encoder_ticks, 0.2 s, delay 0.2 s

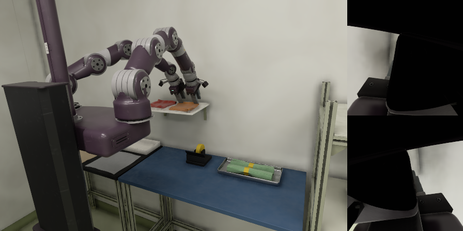R joints -6 48 13 66 -4 21 -80, 684 -125 1200, 51 3 -86, 86 -1 51, 30. L joints -22 65 -6 62 -18 32 -55, 683 -24 1198, 50 -3 -87, -87 -1 -50, 30. Torso joints 957. Base. Camera -502 -695 1480, 82 51 -27, 51 -86 -6
1974,2598,2196,2803,2002,2293,1135,30,1797,2786,1979,2750,1845,2411,1421,30,957,0,0,2048

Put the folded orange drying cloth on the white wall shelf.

1975,2592,2187,2794,1998,2301,1136,30,1797,2782,1972,2738,1834,2420,1425,30,957,0,0,2048
